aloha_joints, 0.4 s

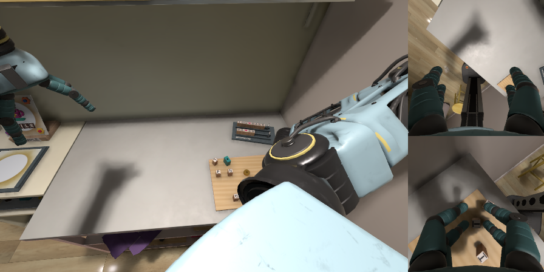R joints 42 121 -107 128 70 -58 -85, 30 -488 867, -47 -8 -88, -17 99 0, 26, tips 19 -21 131, 19 21 131, -19 21 131, -19 -21 131. L joints 122 -5 -106 48 -54 98 -39, 513 -31 1225, 0 0 -100, 0 -100 0, 112, tips 19 66 131, 19 -66 131, -19 -66 131, -19 66 131. Torso joints 763. Base. Camera 105 -60 1459, 44 -48 -76, -74 -68 0
[2.124, -0.080, -1.854, 0.837, -0.950, 1.716, -0.688, 1.00, 0.019, 0.066, 0.131, 0.019, -0.066, 0.131, -0.019, -0.066, 0.131, -0.019, 0.066, 0.131, 0.739, 2.104, -1.862, 2.236, 1.230, -1.017, -1.489, 0.23, 0.019, -0.021, 0.131, 0.019, 0.021, 0.131, -0.019, 0.021, 0.131, -0.019, -0.021, 0.131, 0.763, 0.000, 0.000, 0.000]

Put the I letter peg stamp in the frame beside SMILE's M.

[2.125, -0.079, -1.854, 0.839, -0.950, 1.715, -0.687, 1.00, 0.019, 0.066, 0.131, 0.019, -0.066, 0.131, -0.019, -0.066, 0.131, -0.019, 0.066, 0.131, 0.735, 2.052, -1.887, 2.202, 1.211, -0.990, -1.459, 0.12, 0.019, -0.015, 0.130, 0.019, 0.014, 0.130, -0.019, 0.015, 0.130, -0.019, -0.013, 0.130, 0.763, 0.000, 0.000, 0.000]
